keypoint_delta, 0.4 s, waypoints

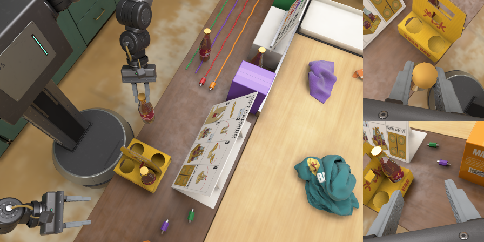R -295 848 57, 76 64 10, 14 0 -99, 58. L -145 838 435, 2 83 -55, -100 0 -2, 27. Base. Camera 1125, 0 92 38, 100 1 0

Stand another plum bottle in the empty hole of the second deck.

R499500500501499500501499500 L402493404495499507439500496 B500500500
